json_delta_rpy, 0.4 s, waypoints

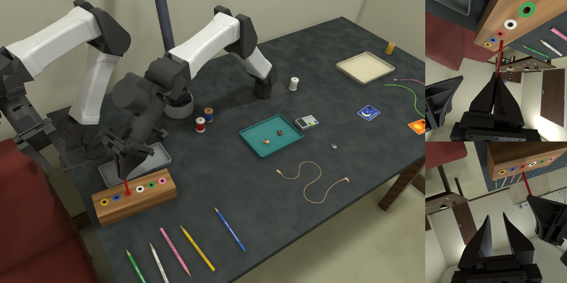R 228 -382 913, 85 24 -47, -19 97 15, 28. L 288 -265 895, 28 -72 -64, 93 36 -1, 6. Camera 771 -318 1507, -58 34 -74, 48 88 3

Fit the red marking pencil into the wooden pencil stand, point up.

{"right": {"position": {"x": -0.8, "y": -1.0, "z": -0.7}, "rotation": {"roll": 0.0, "pitch": 0.6, "yaw": -0.4}}, "left": {"position": {"x": 0.6, "y": 2.1, "z": -3.4}, "rotation": {"roll": 1.1, "pitch": 0.3, "yaw": 0.0}, "grip": 0.00}}
